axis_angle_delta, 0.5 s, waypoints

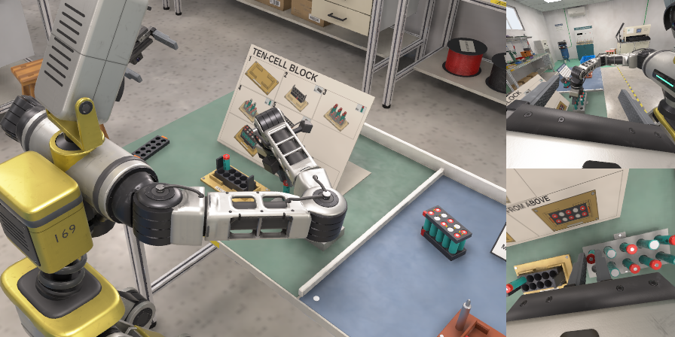R 484 -166 88, 32 -1 -95, -4 -100 0, 16. L 338 126 370, 3 -100 -7, -94 0 -33, 110. Base. Camera -387 -854 996, 58 53 -62, 68 -74 0

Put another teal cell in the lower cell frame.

right position: -0.6 3.1 7.7; gripper: 0.0
left position: 0.0 0.0 0.0
base: 0.0 0.0 0.0
